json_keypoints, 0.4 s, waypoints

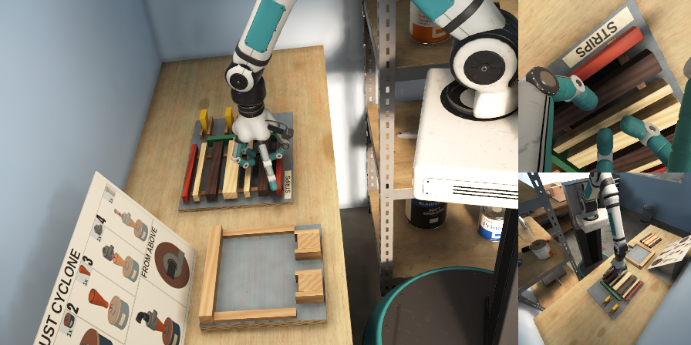R 540 -21 72, 0 0 -100, 97 24 0, 34, tips 0 -25 133, 113 -36 129, 15 20 132, -14 20 132, -113 -36 129. Base. Camera 116 982 985, 30 -69 -66, -95 -28 -14
{"arm": {"points": [539.6, -20.8, 192.3, 513.5, -27.1, 72.3, 565.7, -14.4, 72.3], "thumb": [0.0, -24.9, 132.5], "index": [113.2, -36.5, 128.8], "middle": [14.5, 20.3, 132.2], "ring": [-14.3, 20.3, 132.2], "little": [-113.2, -36.5, 128.8]}, "base": [0.0, 0.0, 0.000]}

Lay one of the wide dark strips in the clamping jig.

{"arm": {"points": [546.4, -45.8, 158.4, 520.0, -52.3, 38.4, 572.6, -39.5, 38.4], "thumb": [0.0, -25.6, 132.5], "index": [113.1, -36.4, 128.9], "middle": [14.6, 20.5, 132.3], "ring": [-14.3, 20.5, 132.4], "little": [-113.0, -36.4, 128.9]}, "base": [0.1, -0.1, 0.000]}
